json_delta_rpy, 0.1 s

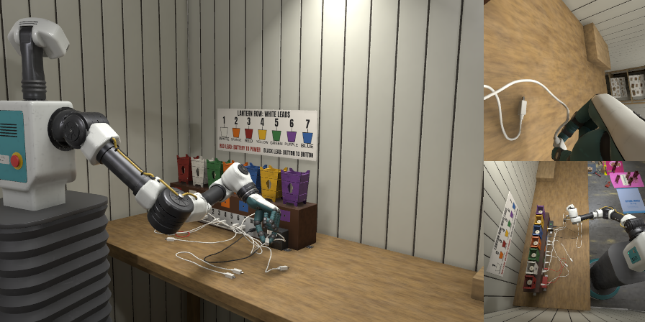R 305 -607 110, -47 -19 -86, 41 -91 -2, 0, tips 15 36 124, 16 56 125, 7 45 63, -10 42 57, -22 42 51. Base. Camera -845 -1107 530, 88 45 -14, 46 -89 0

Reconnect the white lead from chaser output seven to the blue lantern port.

{"arm": {"position": {"x": 12.7, "y": 11.0, "z": 8.7}, "rotation": {"roll": 2.0, "pitch": 1.4, "yaw": 5.9}, "grip": 0.01}}
